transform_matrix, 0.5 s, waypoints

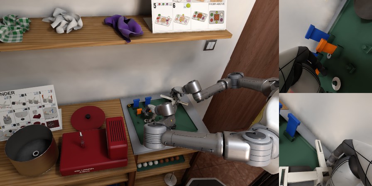R 629 -148 912, 1 4 -100, 96 -27 0, 18, tips 15 28 133, 17 77 135, 7 48 68, -11 46 60. L 683 95 863, 22 36 -91, -87 50 -1, 25, tips 14 -22 134, 17 -80 135, 7 -47 80, -11 -43 72. Base. Camera 176 842 1915, 46 -58 -67, -74 -67 7
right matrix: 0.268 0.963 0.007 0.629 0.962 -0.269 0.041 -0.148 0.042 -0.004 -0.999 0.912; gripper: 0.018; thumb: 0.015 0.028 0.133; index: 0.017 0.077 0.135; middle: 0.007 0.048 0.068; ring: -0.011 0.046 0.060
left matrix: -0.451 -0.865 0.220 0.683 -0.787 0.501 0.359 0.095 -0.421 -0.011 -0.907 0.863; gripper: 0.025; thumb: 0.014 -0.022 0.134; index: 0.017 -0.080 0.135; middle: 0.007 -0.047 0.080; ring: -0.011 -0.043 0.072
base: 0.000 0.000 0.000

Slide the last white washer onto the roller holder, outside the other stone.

right matrix: 0.268 0.963 0.009 0.629 0.962 -0.268 0.041 -0.148 0.042 -0.003 -0.999 0.917; gripper: 0.004; thumb: 0.015 0.068 0.115; index: 0.023 0.034 0.116; middle: 0.007 0.049 0.068; ring: -0.011 0.046 0.061
left matrix: -0.446 -0.865 0.229 0.681 -0.790 0.501 0.353 0.094 -0.420 -0.023 -0.907 0.850; index: 0.016 -0.080 0.135
